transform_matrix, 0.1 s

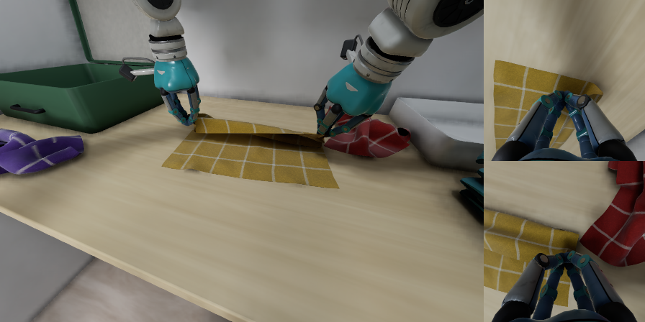R 489 -152 860, 43 11 -90, -63 -68 -38, 0, tips 0 -5 122, 5 0 123, 0 7 126, -6 0 127. L 544 142 852, 11 -3 -99, 57 82 4, 0, tips 0 5 125, 4 0 124, 0 -5 122, -8 0 124. Base. Head 2 36. Camera 165 3 1011, 81 3 -59, 4 -100 0
right matrix: 0.651 -0.626 0.430 0.489 -0.726 -0.679 0.110 -0.152 0.223 -0.383 -0.896 0.860; gripper: 0.000; thumb: 0.000 -0.005 0.122; index: 0.005 0.000 0.123; middle: 0.000 0.007 0.126; ring: -0.006 0.000 0.127
left matrix: -0.814 0.570 0.114 0.544 0.570 0.821 -0.028 0.142 -0.109 0.042 -0.993 0.852; gripper: 0.000; thumb: 0.000 0.005 0.125; index: 0.004 0.000 0.124; middle: 0.000 -0.005 0.122; ring: -0.008 0.000 0.124
base: 0.000 0.000 0.000
head: 0.036 0.628

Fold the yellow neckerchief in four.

right matrix: 0.655 -0.632 0.414 0.462 -0.725 -0.680 0.109 -0.148 0.212 -0.372 -0.904 0.853; thumb: 0.000 0.020 0.102; index: -0.031 0.000 0.087; middle: 0.000 -0.035 0.084; ring: 0.039 0.000 0.084
left matrix: -0.817 0.570 0.091 0.520 0.570 0.821 -0.021 0.146 -0.086 0.035 -0.996 0.849; thumb: 0.000 -0.027 0.098; index: -0.033 0.000 0.085; middle: 0.000 0.028 0.090; ring: 0.030 0.000 0.087
